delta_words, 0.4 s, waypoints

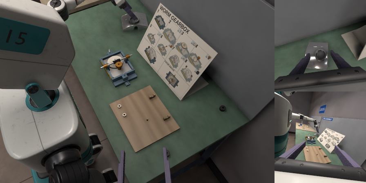R 9 702 209, 0 12 99, 99 -14 2, 128. L -48 837 1115, 50 85 17, 33 0 -94, 90. Base. Camera 936, -2 84 54, 100 2 0

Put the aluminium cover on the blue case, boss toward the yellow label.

R left 1 near 1 tipaway 0 L left 1 up 1 near 1 tipaway 0 B513500500
